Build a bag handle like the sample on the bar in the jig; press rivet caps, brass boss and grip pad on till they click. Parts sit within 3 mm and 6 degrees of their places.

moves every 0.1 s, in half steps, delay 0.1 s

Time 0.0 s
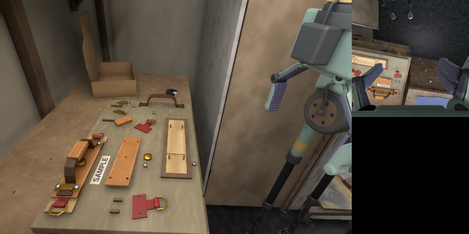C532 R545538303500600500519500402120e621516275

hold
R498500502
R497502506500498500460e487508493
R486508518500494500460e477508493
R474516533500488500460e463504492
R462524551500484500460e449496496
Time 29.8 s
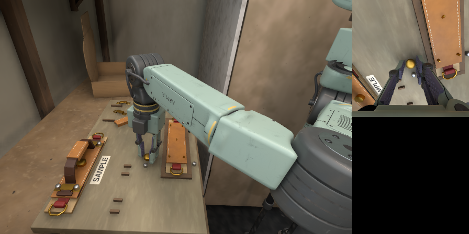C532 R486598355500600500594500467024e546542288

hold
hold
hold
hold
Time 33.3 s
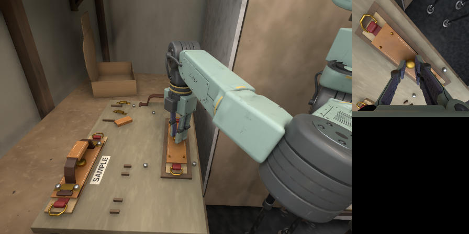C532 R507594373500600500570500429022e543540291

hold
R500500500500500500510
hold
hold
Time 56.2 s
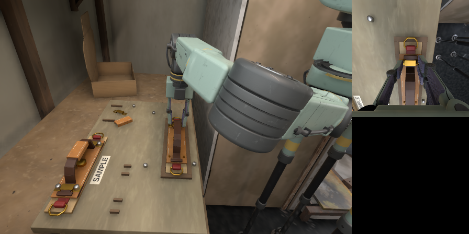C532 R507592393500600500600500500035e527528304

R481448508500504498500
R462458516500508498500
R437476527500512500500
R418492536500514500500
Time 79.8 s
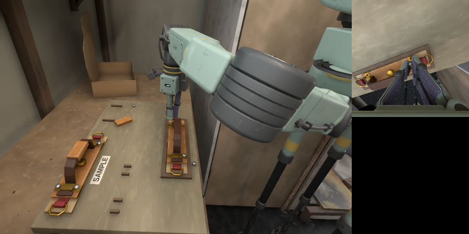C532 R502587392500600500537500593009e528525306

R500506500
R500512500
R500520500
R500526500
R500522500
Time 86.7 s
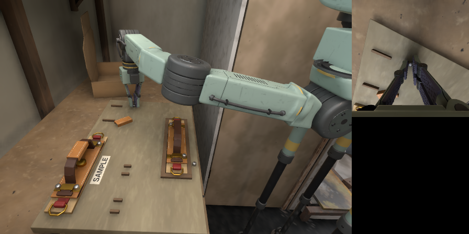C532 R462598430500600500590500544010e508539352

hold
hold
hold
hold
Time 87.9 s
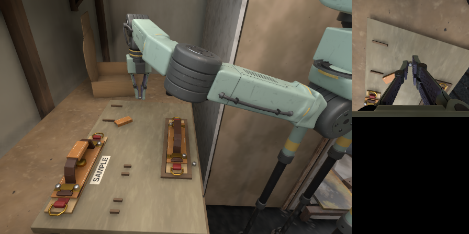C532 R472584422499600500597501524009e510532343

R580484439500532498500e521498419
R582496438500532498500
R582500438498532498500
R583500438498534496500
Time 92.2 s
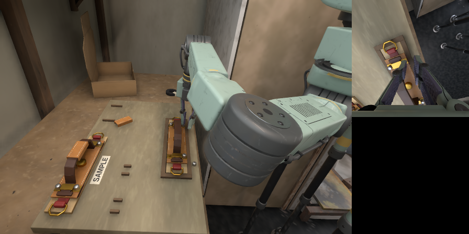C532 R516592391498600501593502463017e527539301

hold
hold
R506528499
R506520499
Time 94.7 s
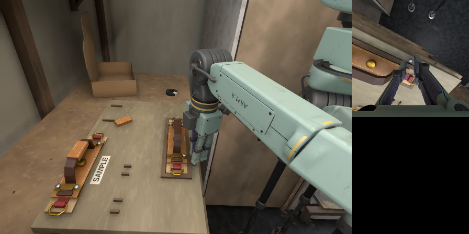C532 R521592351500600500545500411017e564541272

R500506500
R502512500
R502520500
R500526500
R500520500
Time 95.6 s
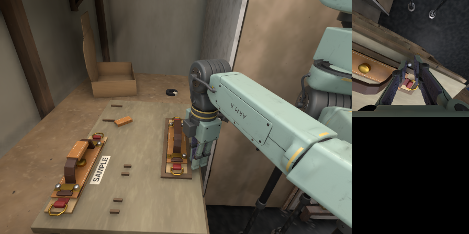C532 R521597350500600500545500411017e565544271

R508500483
R505500491
R500502498
R498504502
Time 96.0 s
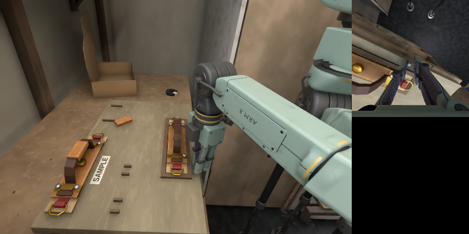C532 R523597347500600500545500411017e570545270

R498506502
hold
hold
hold
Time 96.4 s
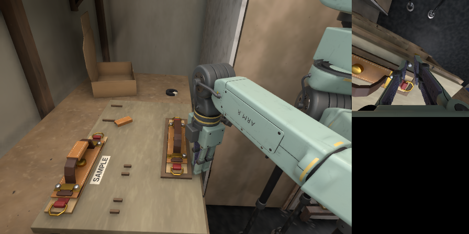C532 R523598347500600500545500411017e569545270

R500500502500500500483
hold
R500500500
hold
hold
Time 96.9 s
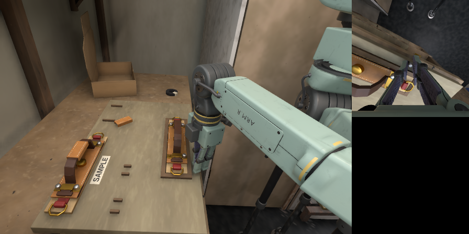C532 R523598347500600500545500411011e569545270

hold
hold
hold
hold
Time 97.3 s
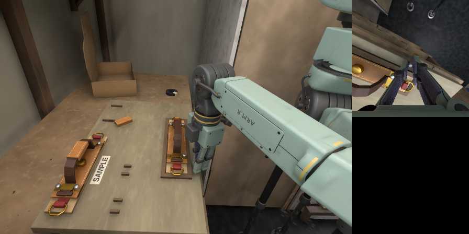C532 R523598347500600500545500411011e569545270

hold
R500494500
R498486500
R487468506500502500500
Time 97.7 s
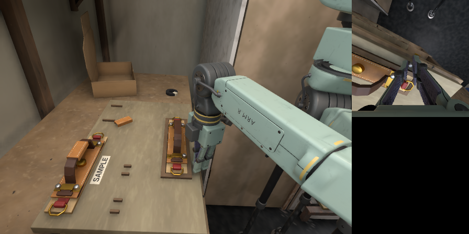C532 R522597347500600500545500411011e569545270

R471452509500504500500
R449440516498506500500
R434440522498508500500
R432456524500508500500
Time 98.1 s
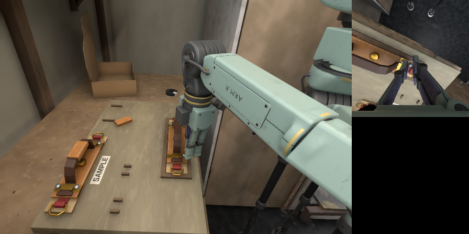C532 R514586350500600500542500409011e563540273

R440478521500508502500
R457504513500506502500
R479526506
R494530503
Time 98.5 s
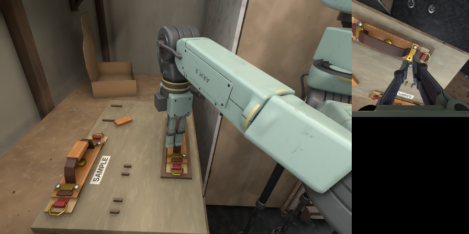C532 R503584354501600500537500407011e552536279

R500520500
R500510500
hold
hold
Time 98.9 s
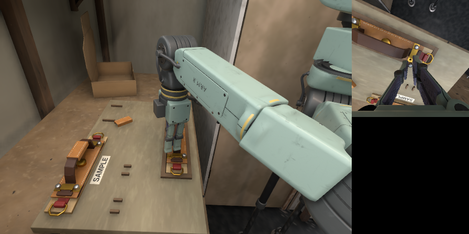C532 R503587354500600500537500407011e552539279

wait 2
R502504500
R502512500
R500520500
R500526500
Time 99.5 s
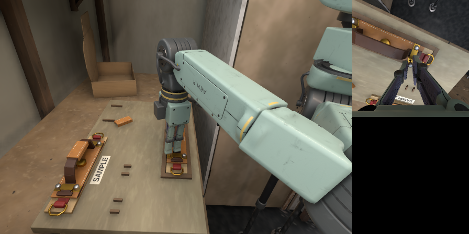C532 R503589354500600500537500407011e552539279

R500522500
R500514500
R502506500
R502502500
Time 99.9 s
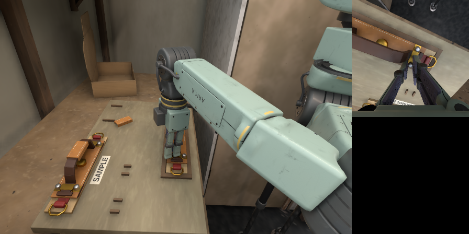C532 R503593354500600500537500407011e551541278

hold
hold
R500500500500500500510
R500500500500500500506
hold
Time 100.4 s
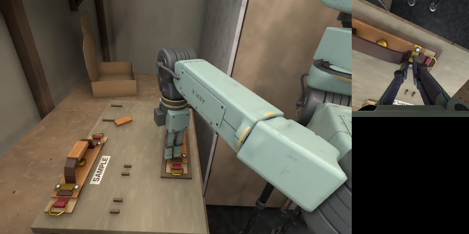C532 R503593354500600500537500407012e552542278

hold
R500496500
R500490500
R502486496
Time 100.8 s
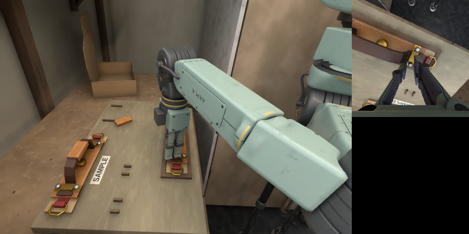C532 R503593354500600500537500407017e552541278

R503488488
R502496482
R502504484
R503514488
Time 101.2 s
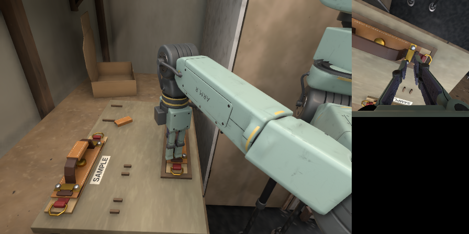C532 R503591351500600500537500407017e554541277

R503524492
R503528494
R501534494
R503534494
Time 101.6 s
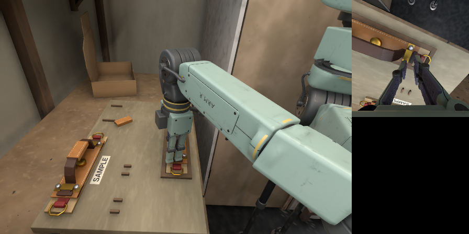C532 R504592350498600501537502407017e556542276

hold
hold
R501528494
R501520494
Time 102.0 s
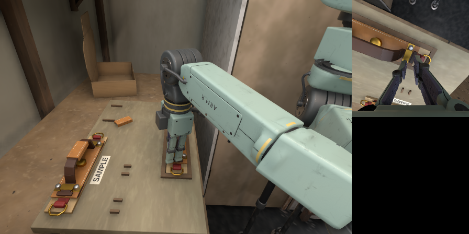C532 R504593350498600503537503407017e557543275

R502500496
R500476498494500497522
R489456511496498498500
R477448527498494498500
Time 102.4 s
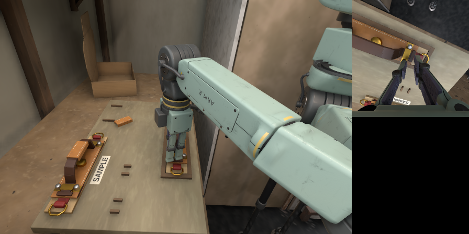C532 R503589350499600501537501407020e556541276

R459466547500492498500
R443484561500490500500
R436496570500486500500
R430498576500484500500
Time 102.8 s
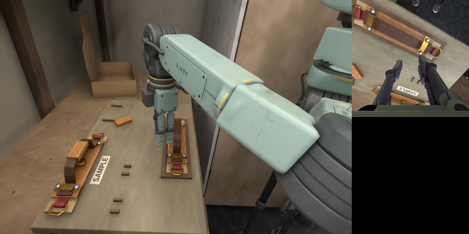C532 R493583361500600500544500410039e545535284

R430500576500484502500
R432502576500484502500
R430502578500484502500
R428500579500484502500
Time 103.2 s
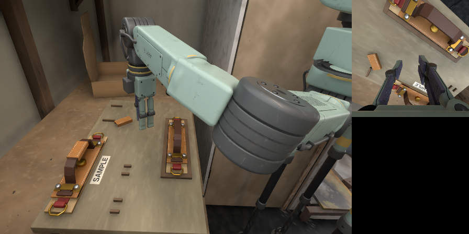C532 R478583378501600500555499416039e529532300

R430500576500486502500
R434502574500486502500
R443508563500488502500
R455516547502492502500
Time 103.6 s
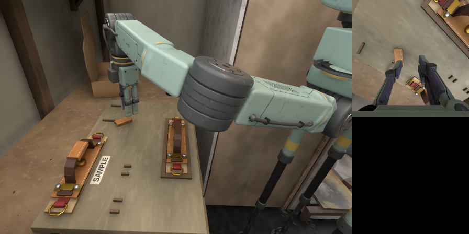C532 R464583394501600499563499423039e517532320

R473532527502494502500
R485542514
R494536505
R498520500500500502500
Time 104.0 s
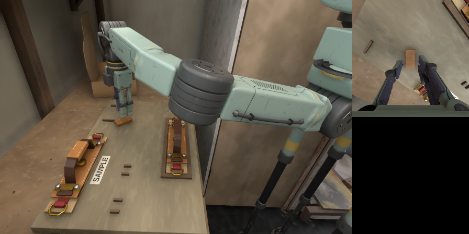C532 R458590399501600500566499425039e513535328

R500508498
hold
hold
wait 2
R502504500
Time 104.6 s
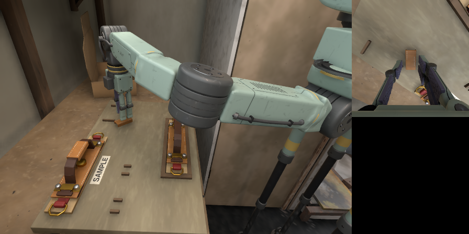C532 R458591399500600500566500425039e513537327

R504512500
R502524500
R500532500
R500528500
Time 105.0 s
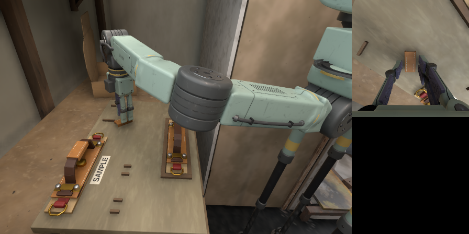C532 R459595399500600500566500425039e513538327

R500516500
R500506500
hold
R500500500500500500479
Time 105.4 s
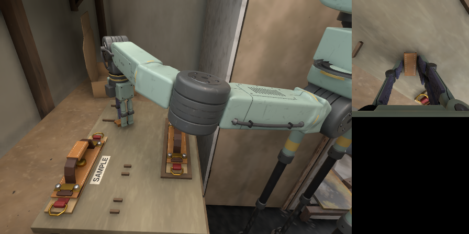C532 R459598399500600500566500425039e513540327

R500500500
hold
hold
hold
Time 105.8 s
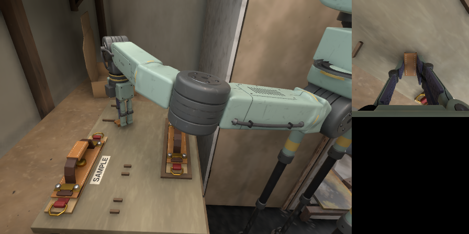C532 R459598399500600500566500425029e513540327

hold
hold
hold
hold
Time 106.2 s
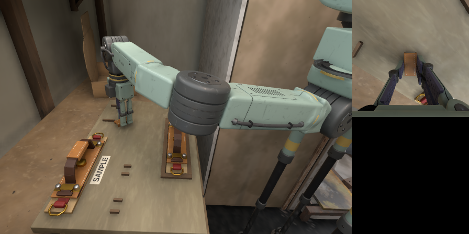C532 R459598399500600500566500425028e513540327

hold
R500496500
R502490498500498500500
R507474495500492500500
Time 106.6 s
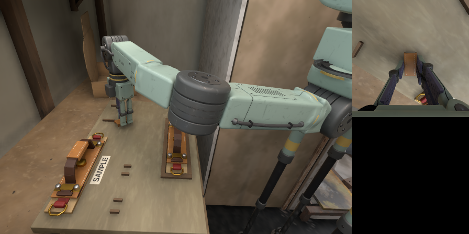C532 R459598399500600500566500425028e513540327

R517458492500484500500
R534446482500476500500
R551438472500470500500
R566438462500468500500
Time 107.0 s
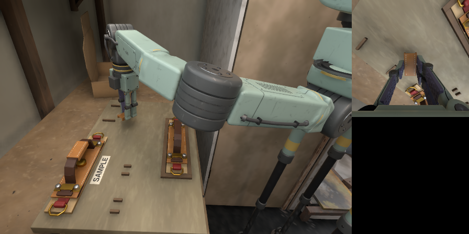C532 R464588396499600500576501435028e515535323

R578446457500466498500
R582462456500466498500
R585476454500466498500
R583490454500468496500
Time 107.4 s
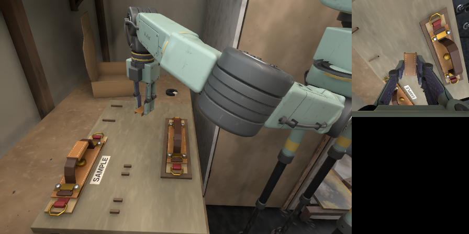C532 R481577387498600500590502457028e524526310

R583498454500468496500
R582502456500466498500
R574502459500466498500
R561500467500468498500
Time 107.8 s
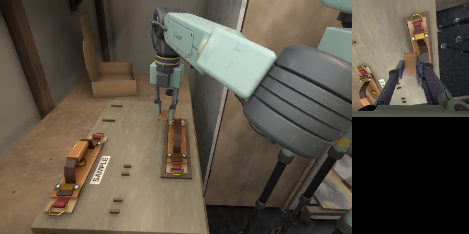C532 R499577377499600500598501481028e536522297

R544502477500472498500e527508473
R525504487500480498500e508524481
R509508495500488498500e495526491
R502510500
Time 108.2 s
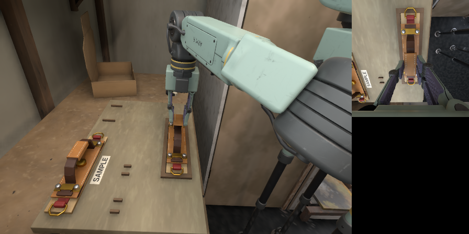C532 R507577373500600500600500499028e543523290

R502514500
hold
hold
hold
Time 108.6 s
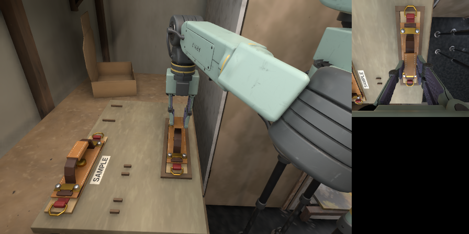C532 R508579373500600500600500500028e542525290

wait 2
R500504500501500508500
R502508502502502514500
R504508502500502516500
R504506500500500514500
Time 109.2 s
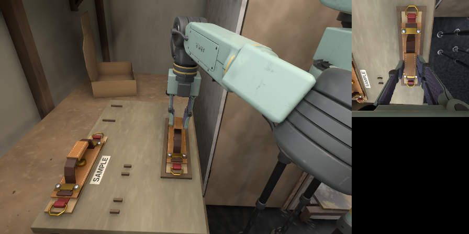C532 R508580373495600500600505499028e543525289

R502506500501500510500
hold
R498502500
R498502500
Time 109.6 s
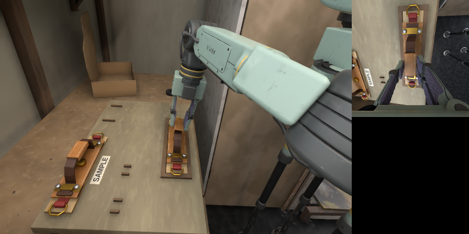C532 R508581373487599500599513499028e545525287

R498502500
R498500500500500496500
R496502500499500490500
R496504500500500484500
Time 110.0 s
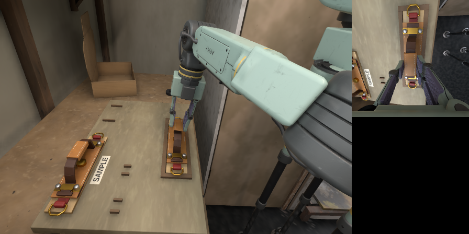C532 R508582373488599500599512499028e545525288

R498504500500500484500
R498504498499500488500
R500504500
R500504500
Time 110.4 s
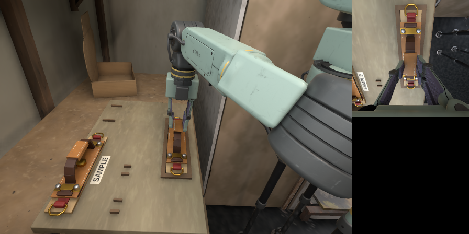C532 R507583373499600500600501499028e542527289

hold
hold
hold
R500500500500500500510
hold
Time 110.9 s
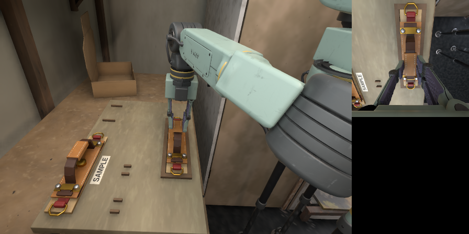C532 R507583373500600500600500499028e541527290

hold
hold
hold
hold
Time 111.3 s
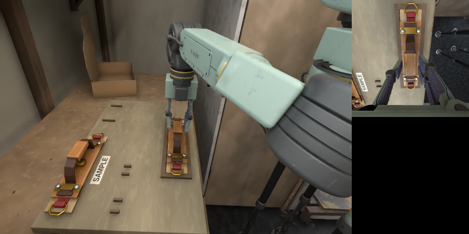C532 R507583373500600500600500499038e541527290

R500498500
R500490500
R500484500
R502484500
R500488500
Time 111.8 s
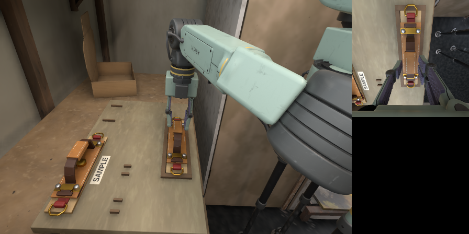C532 R507581373500600500600500499038e542526290

hold
hold
R500500500500500500475
hold
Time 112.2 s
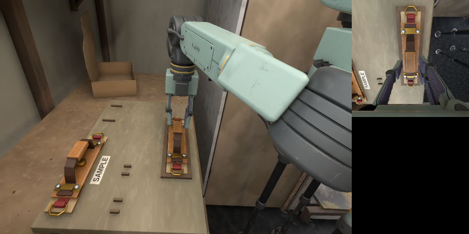C532 R507580373500600500600500499038e542525290

hold
hold
hold
hold
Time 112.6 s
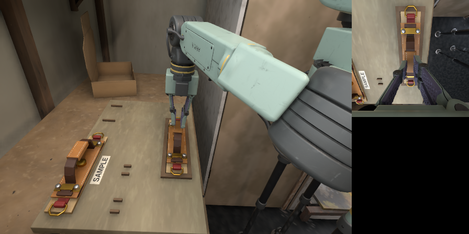C532 R507580373500600500600500499013e542525290

hold
R500506500
R500514500
R500522500
R500526500
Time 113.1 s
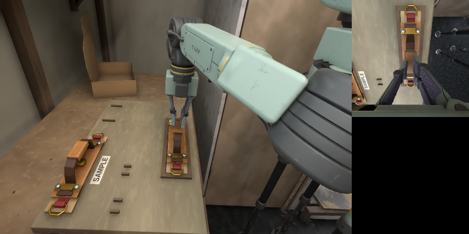C532 R507581373500600500600500499013e542526290

R500530500
R500534500500500498500
R500534500
hold
